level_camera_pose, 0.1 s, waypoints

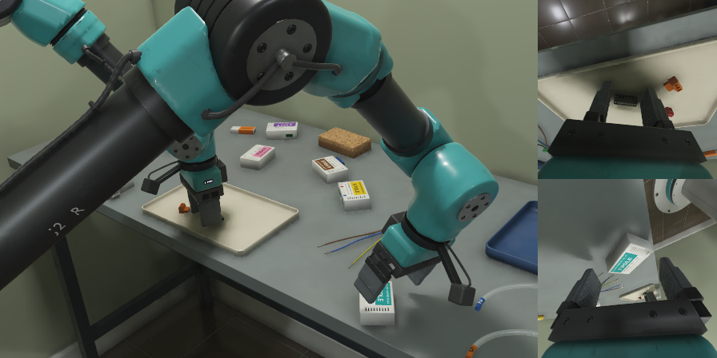R 133 564 734, -39 90 20, -78 -20 -60, 90. L -169 599 1024, 0 100 0, -43 0 90, 47. Camera 1405, -4 46 88, 100 8 0
R533641433461590520422480440090 L458650506500600500457500590047

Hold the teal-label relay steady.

R533641434457589515442486420090 L458650506500600500456500590047
